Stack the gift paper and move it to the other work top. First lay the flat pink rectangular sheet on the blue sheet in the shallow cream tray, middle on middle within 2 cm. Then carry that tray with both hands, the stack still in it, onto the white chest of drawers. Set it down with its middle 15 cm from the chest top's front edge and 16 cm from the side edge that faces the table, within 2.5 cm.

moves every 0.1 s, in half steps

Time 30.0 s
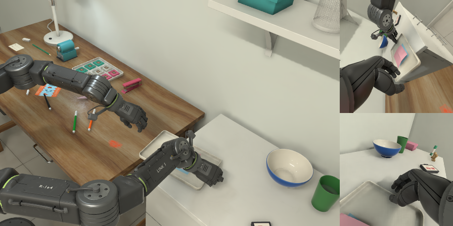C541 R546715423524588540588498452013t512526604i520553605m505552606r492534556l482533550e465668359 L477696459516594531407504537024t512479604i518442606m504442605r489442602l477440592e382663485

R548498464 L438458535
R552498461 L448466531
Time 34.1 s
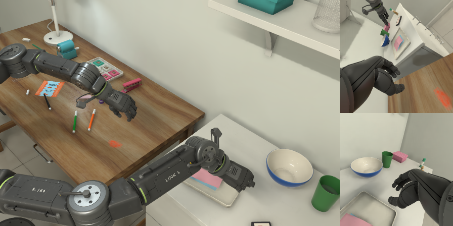C541 R559690400525588540588497452023t512522604i520558605m505558605r492534556l482533550e463663355 L469691465516594531407504537024t512479604i518442606m504442605r489442602l477440592e375658495

done
